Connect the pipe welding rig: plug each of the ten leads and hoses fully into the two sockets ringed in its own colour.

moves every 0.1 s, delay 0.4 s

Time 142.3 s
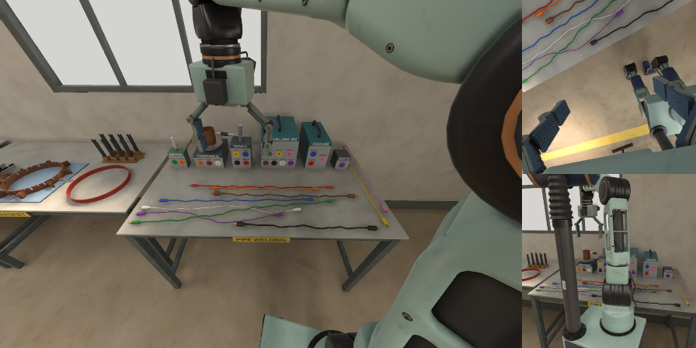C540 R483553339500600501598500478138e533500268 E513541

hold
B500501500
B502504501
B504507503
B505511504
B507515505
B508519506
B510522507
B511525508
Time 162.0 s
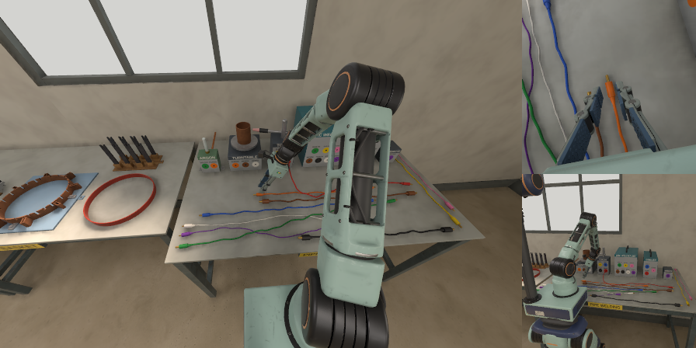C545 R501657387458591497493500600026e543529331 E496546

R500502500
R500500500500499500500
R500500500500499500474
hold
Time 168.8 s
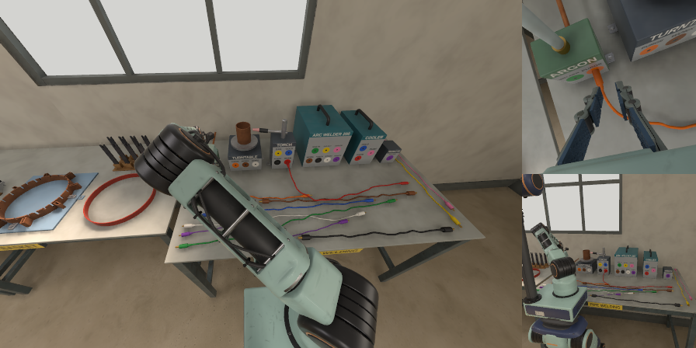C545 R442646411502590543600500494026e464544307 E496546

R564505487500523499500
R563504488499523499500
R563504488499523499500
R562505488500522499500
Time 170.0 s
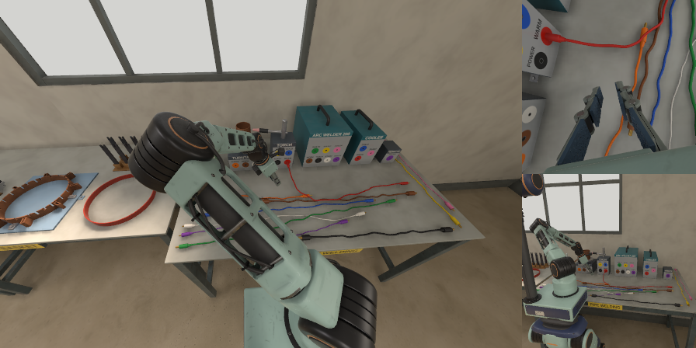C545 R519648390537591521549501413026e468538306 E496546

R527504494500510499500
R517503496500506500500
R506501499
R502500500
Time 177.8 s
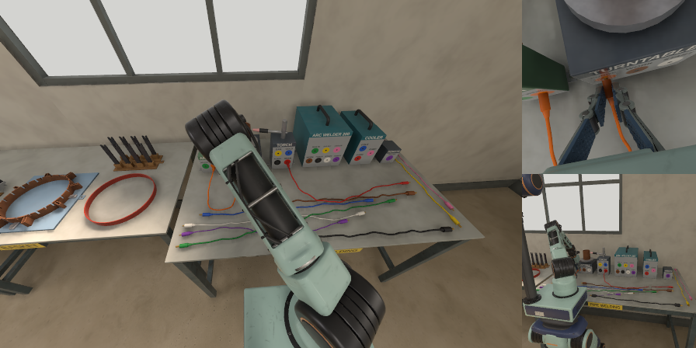C545 R465656424496590544600500508014e481542324 E496546

R500500500500500500500
hold
hold
R499499499500500500500
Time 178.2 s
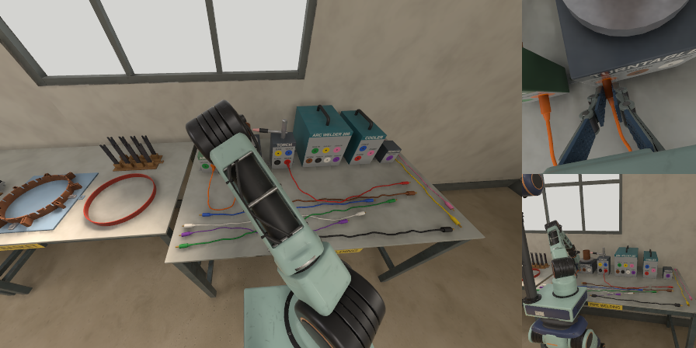C545 R465656423496590544600500509014e481542323 E496546

R500495497
R501490492500499500500
R504482481500494500500
R508477471500489500500
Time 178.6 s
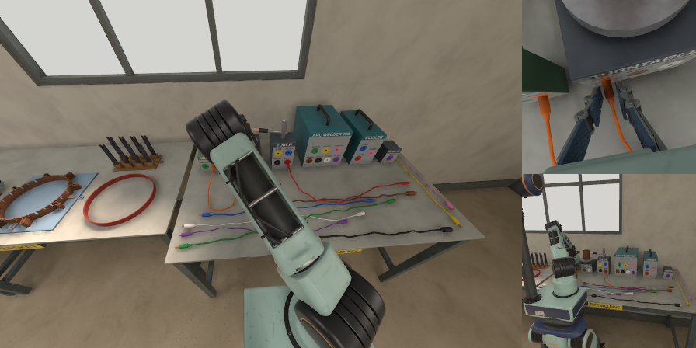C545 R465656423496590544600500509026e481541323 E496546

R515479466500483500500
R520485462499477500500
R526493465498472500500e562470502
R530499470498469500500e563481507
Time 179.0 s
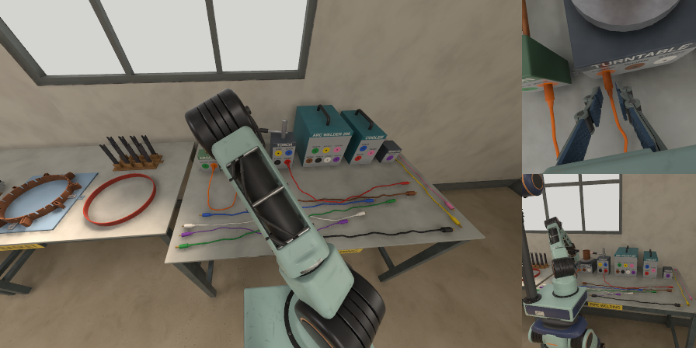C545 R466650417494590543599500514026e483536320 E496546

R531504474499469500500e564490510
R532505475499468501504e564496510
R532504475499468501500e560501508
R533505475499467501500e554504505
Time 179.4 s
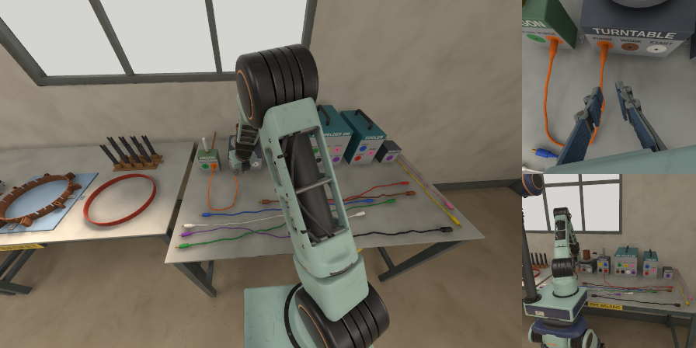C545 R477645401478590537585499553026e511518318 E496546

R534506474499467500500e547507504
R533506474499467500500e539508503
R532506476499469500500
R528507479499473500500
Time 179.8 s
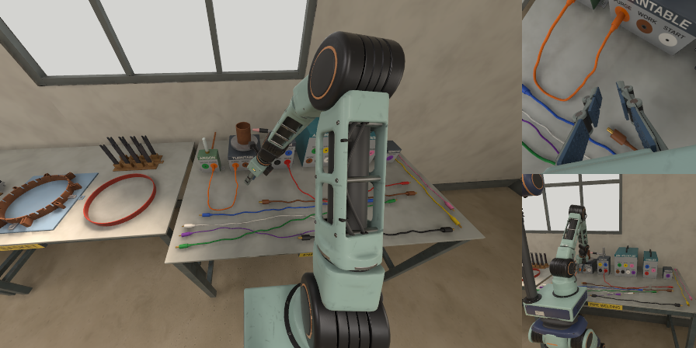C545 R489647391465590525556499583030e530517320 E496546

R521507484499481500500
R513506490499488500500
R506503495500494500500
hold
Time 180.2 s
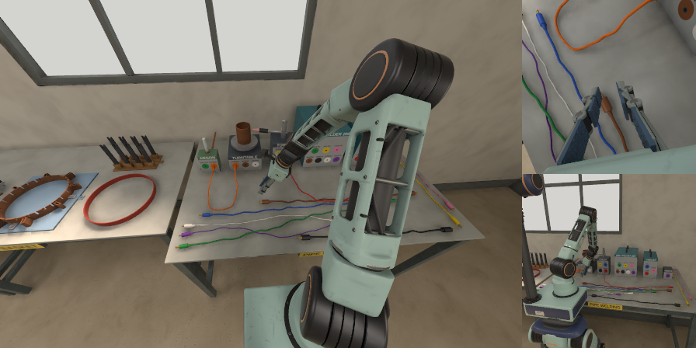C545 R503650380458591506513500599030e548520321 E496546

R500500500
hold
R500501500
R500505499
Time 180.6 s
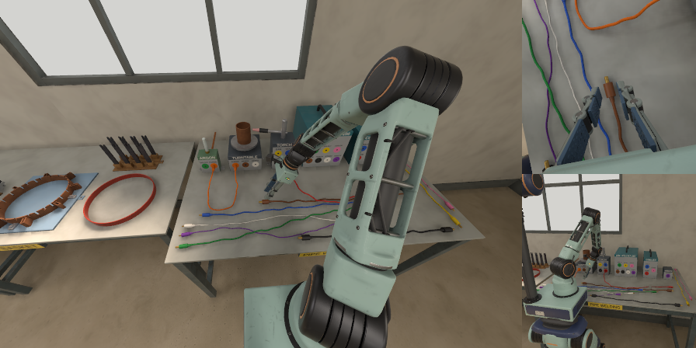C545 R508651376457590499496500600030e553522322 E496546

R500511499500499500500
R500520498500498500500
R500526498500498499500
R500524498
R499519499500499500500
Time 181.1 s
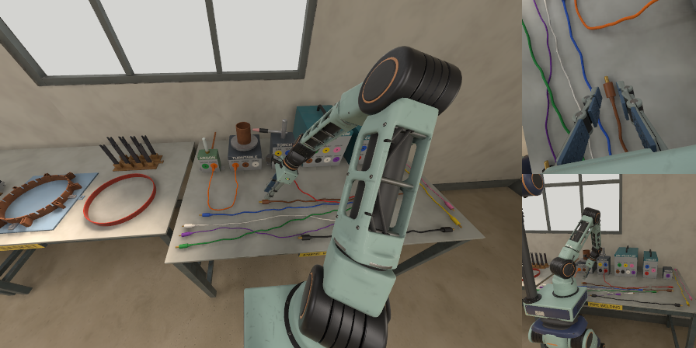C545 R508652376458591499497500600030e553522322 E496546

R500512500
R500506501
hold
hold
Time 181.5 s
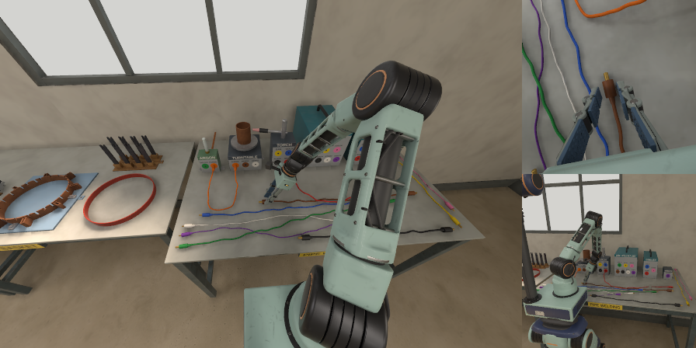C545 R508662375458591497494500600030e554528327 E496546

R500500500500500500470
hold
hold
hold
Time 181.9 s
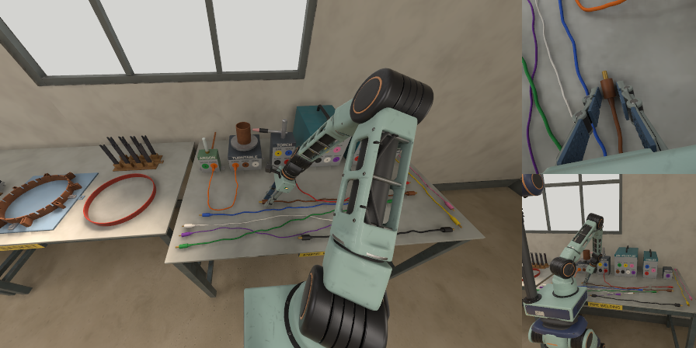C545 R508665375458591497494500600030e555531329 E496546

hold
hold
hold
hold
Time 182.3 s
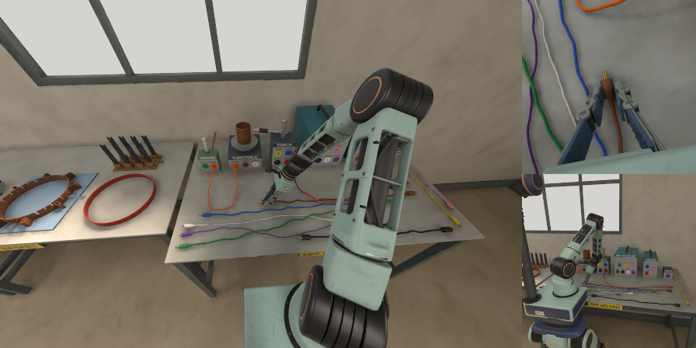C545 R508665375458591497494500600021e555531329 E496546

R500495500500501500500
R499490502500503500500
R495481506500508500500
R491475510500515500500
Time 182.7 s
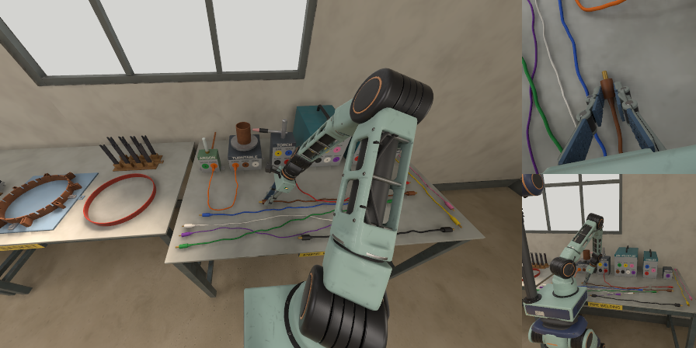C545 R508665375458591497494500600020e555531329 E496546

R486474515500522500500
R482478520500528500500
R480485524500531500500
R479491525500532500500
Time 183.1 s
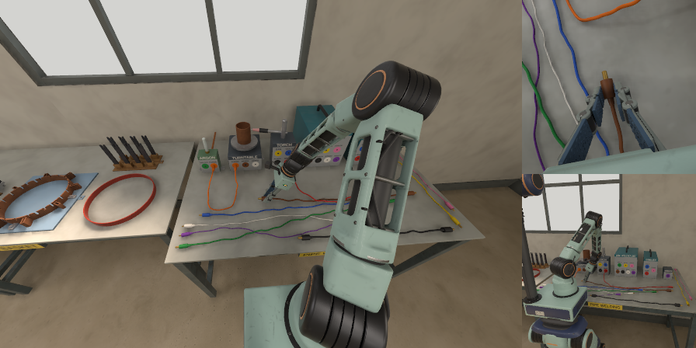C545 R506658378458591503506500600020e553525325 E496546

R478494526500532499500
R478495526500532499500
R478496526500532499500
R479496526501533500500
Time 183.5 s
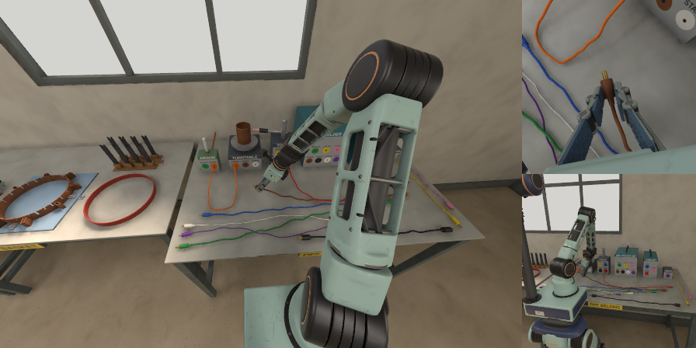C545 R498651388463591520549500587020e542519322 E496546

R479495526501533499500e435505491
R480497525500531499500e435511490
R481502525501528499500e440519494
R485508524501522499500e449524498
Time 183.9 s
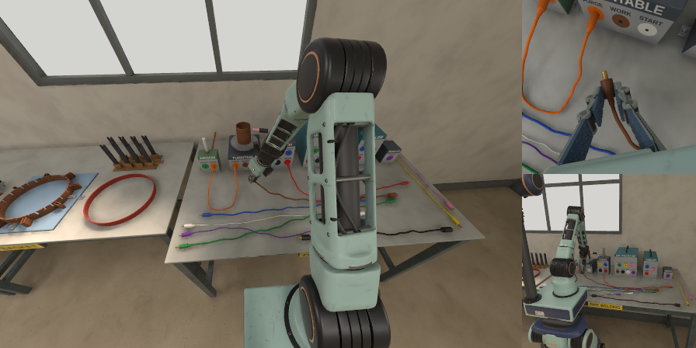C545 R489649397475591533580500560020e526518321 E496546

R490514521501516500500e462526504
R493519518501510500500e475525509
R497517513501505500500e487519509
R499511508500503500500
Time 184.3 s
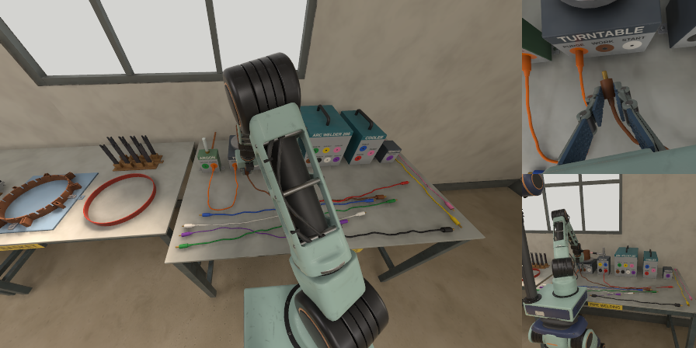C545 R481649408492591541598500521020e500523318 E496546

R500505503
hold
hold
R502500503
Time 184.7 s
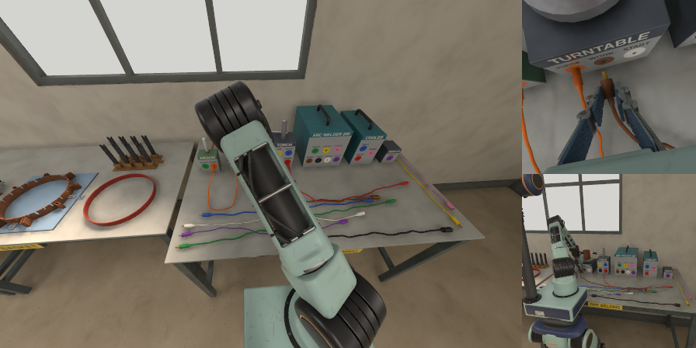C545 R478656416498591542600500507020e487534321 E496546

R503500507
R502501508
R500500507501500500500
R499499506
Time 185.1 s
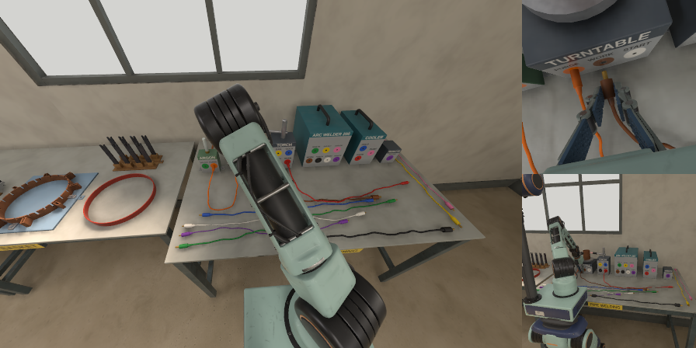C545 R479657417498591542600500507020e487535322 E496546

R500499506
R500500509
R499500511
R500499513502500500500
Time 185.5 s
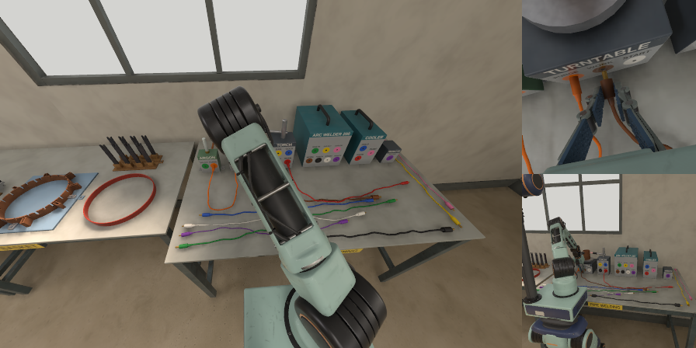C545 R479657419498590543600499507020e487536323 E496546

R500498516504500501500
R500497517505501501500
R500495519506501501500
R500495521
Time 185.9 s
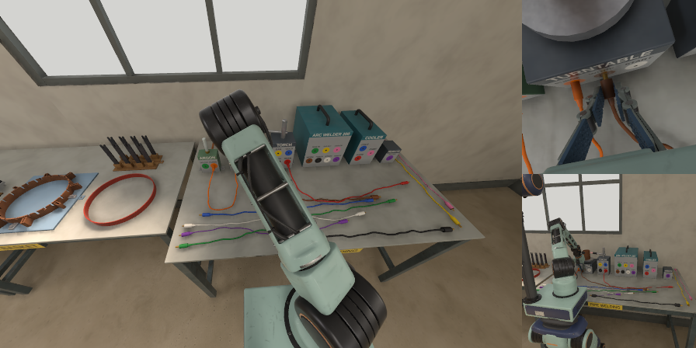C545 R479657422498591542600499507020e487538325 E496546

R500494522506500500500
hold
R500494522507501501500
hold
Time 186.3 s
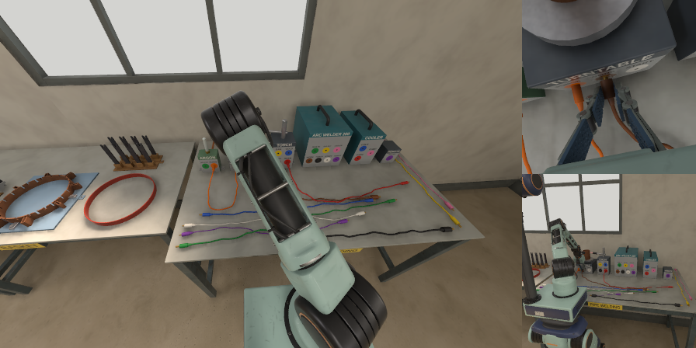C545 R479657424497590542600500507020e487539327 E496546

hold
hold
R500497509503500500500
R500500502500500499512
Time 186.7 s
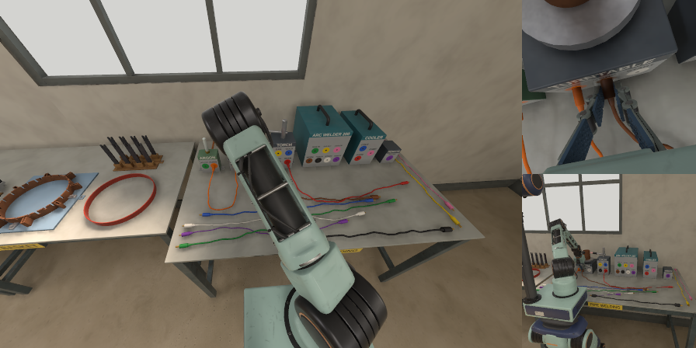C545 R479657425497590543600500507020e487539327 E496546

R500500500
R500502498500500500500
hold
R501499499
R501495496500501500500
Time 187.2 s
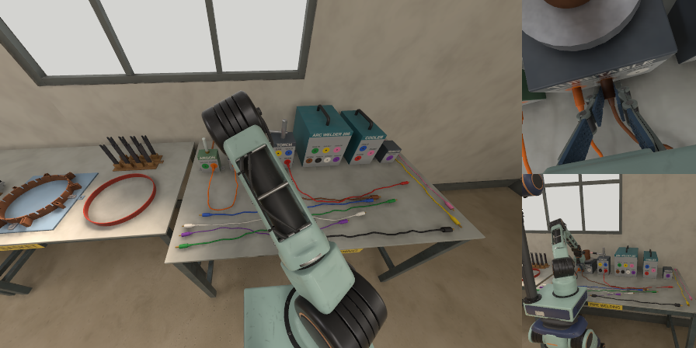C545 R479656424498590543600499507024e487539326 E496546

R503489492500502500500
R510482483500505500500
R520477474500509500500
R532477468500514500500
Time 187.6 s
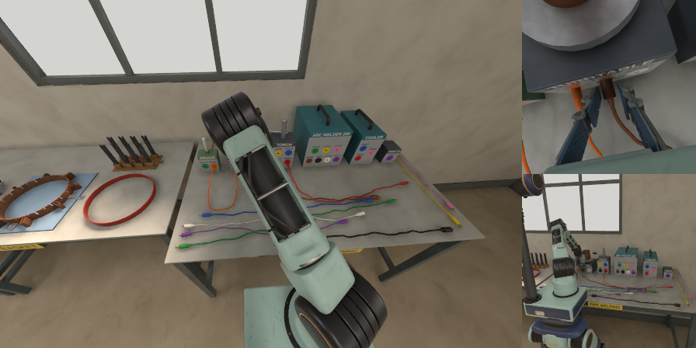C545 R479657424498590543600499507032e487538325 E496546

R544483468500517500500
R556491474499518500500
R562497481499518499500
R566501486499519499500
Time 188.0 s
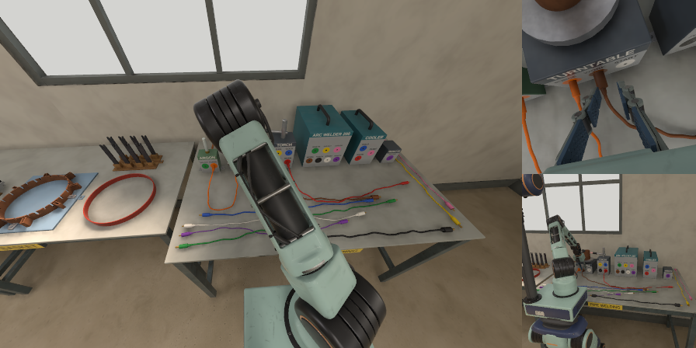C545 R483650417500590543600500500032e487531319 E496546

R566503487500519500500
R568503487500519500500
R567502487499518499500
R566502488499518499500e512504513
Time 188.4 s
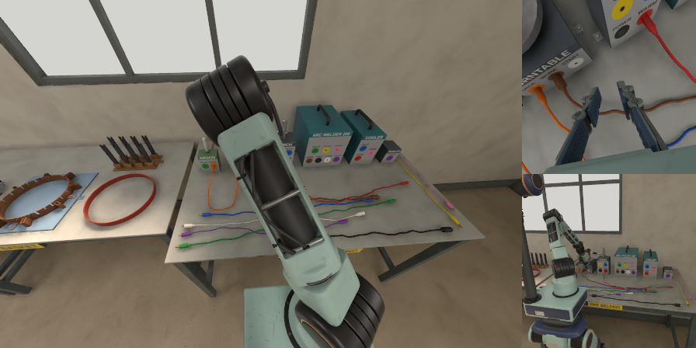C545 R505645405511590541597500474032e490523312 E496546

R568503487500518500500e514505515
R567503487500518500500e517505516
R566503487500518499500
R566503488500518499500
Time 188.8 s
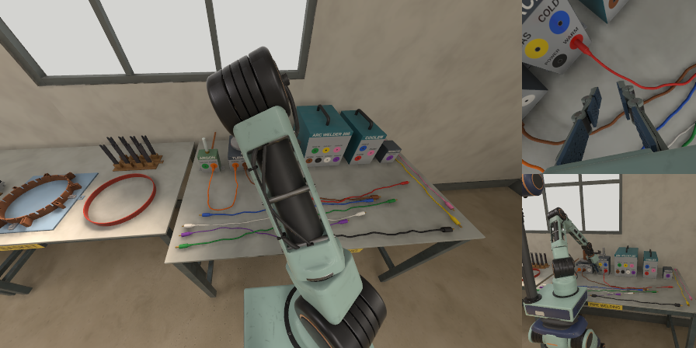C545 R534646400522591537586500449032e497522315 E496546

R565502488500518500500
R566502487500518500500
R566503487500517499500
R565503488500517499500
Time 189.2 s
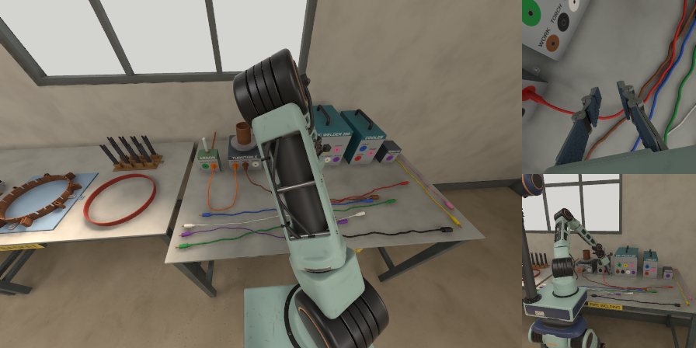C545 R567648393532591528566500425032e507525324 E496546

R566502487500518500500
R565503488500517500500
R560504489500516499500e527525519
R552504490500514499500e524525517
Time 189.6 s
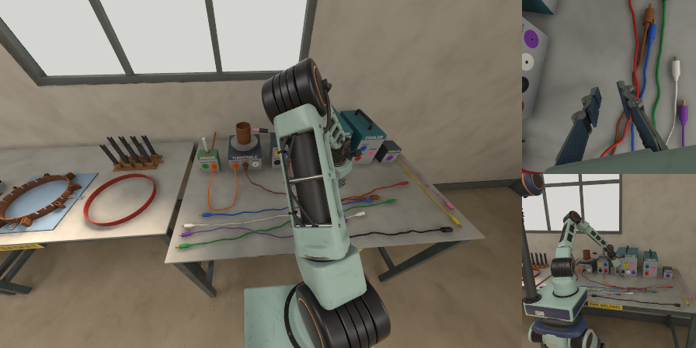C545 R592649389537591520547500412032e516529330 E496546

R543504491501511499500e522521513
R529503494501507499500e517514508
R517503496500504500500
R507501499500502500500
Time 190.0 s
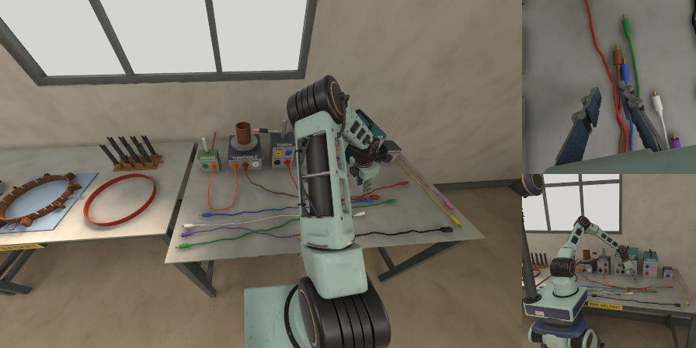C545 R620650383541591509523500403032e528538339 E496546

hold
R500500500
hold
R501501500
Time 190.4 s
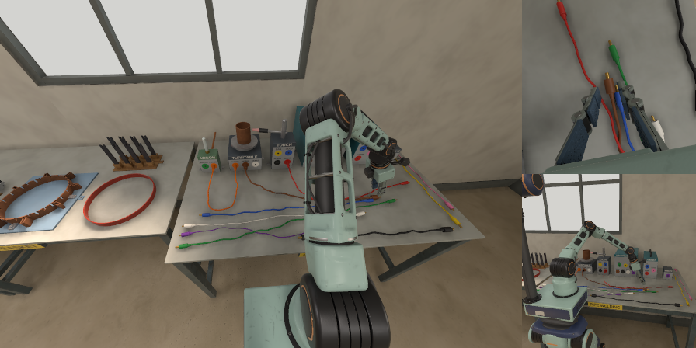C545 R634651380542591504511500401032e537545343 E496546

R505504501
R510509503500501500500
R514517504500502500500
R514522504500502499497
R510523502
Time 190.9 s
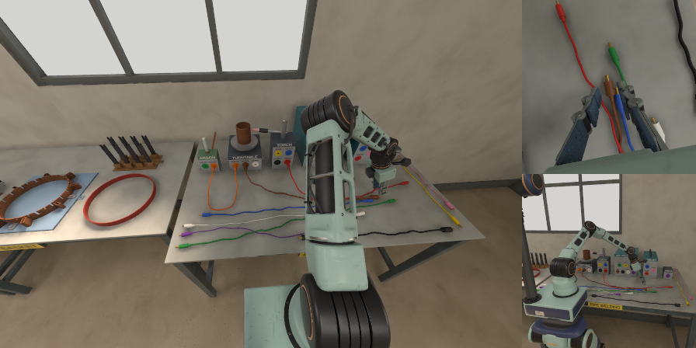C545 R635652380542591504510500401032e537545343 E496546

R504520501
R500514500
R499507501
R500503503
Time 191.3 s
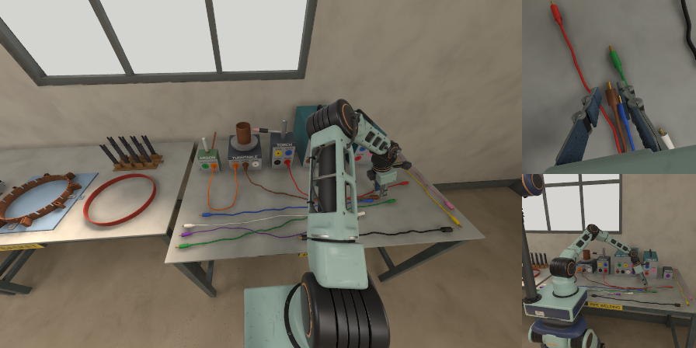C545 R640658381542591503508499400031e542552346 E496546

R500501506
R499500508
R499500508
R500500506
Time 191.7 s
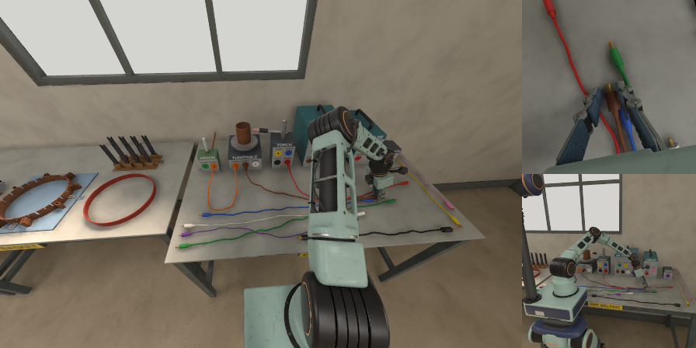C545 R641665382543590503508500400029e543556347 E496546

R500500503
hold
hold
hold
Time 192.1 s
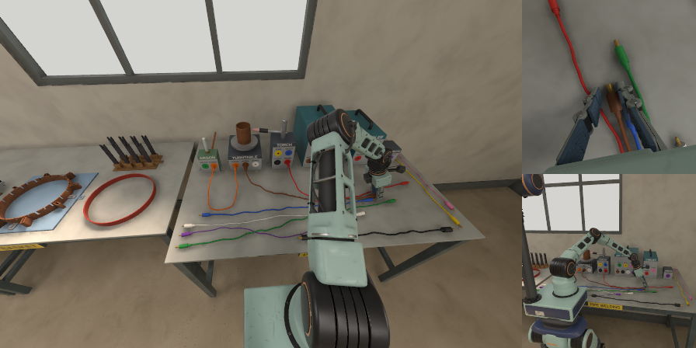C545 R641665385543590503508500400029e543558348 E496546

hold
hold
R498500499500498500500
R495500498500496500500
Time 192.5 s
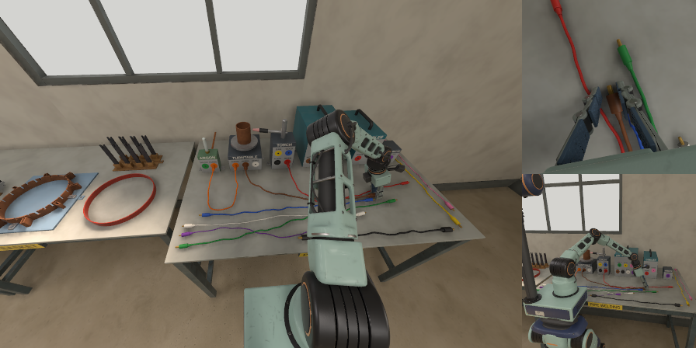C545 R641665386543590503508500400029e543558348 E496546

R490500497500495501500
R487500496500495501500
R487500497
R490501498
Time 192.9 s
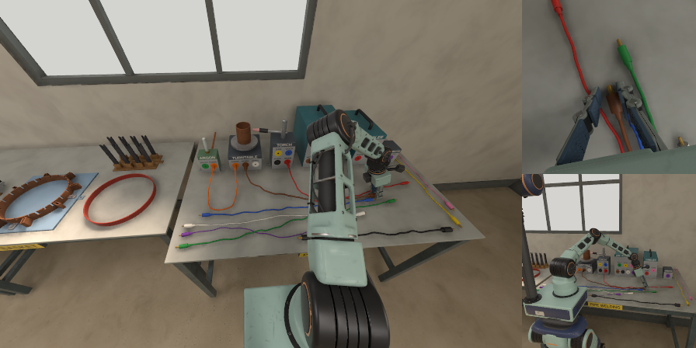C545 R640665385543590504510500401029e543556347 E496546

R494501499500500500500
hold
hold
R500501500500500500471
